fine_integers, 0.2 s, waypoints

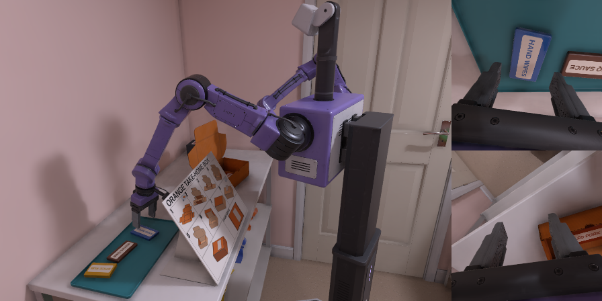R 413 -228 180, 0 0 -100, 0 100 0, 60. L 525 452 73, 21 4 -98, -16 99 1, 70. Base. Camera -318 972 671, 60 -72 -34, -78 -63 -4
41293,-22828,17974,38,-31401,-34,6007,52518,45159,7280,-2409,29171,348,7015,0,0,0

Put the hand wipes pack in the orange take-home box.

41292,-22713,17937,-30,-31449,-39,6007,52518,45159,6280,-2345,29165,381,7015,5,-1,-1
